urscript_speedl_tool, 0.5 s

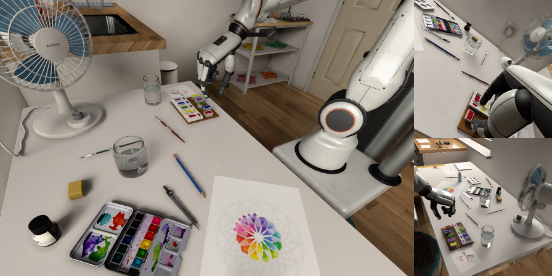R 48 330 668, 0 100 -1, -88 0 -47, 20, tips 21 37 177, 22 95 178, 9 62 106, -14 57 94, -30 55 85. Base. Camera 436, 4 63 77, 100 -7 0

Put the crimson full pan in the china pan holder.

speedl(in_tool([-0.001, 0.002, 0.078, 0.00, 0.00, 0.00]), a=5)
rq_move(217)
set_thumb([0.000, 0.000, 0.000])
set_index([0.000, 0.000, 0.000])
set_middle([0.000, 0.000, 0.000])
set_ring([0.000, 0.000, 0.000])
set_little([0.000, 0.000, 0.000])
set_base([0.000, 0.000, 0.000])
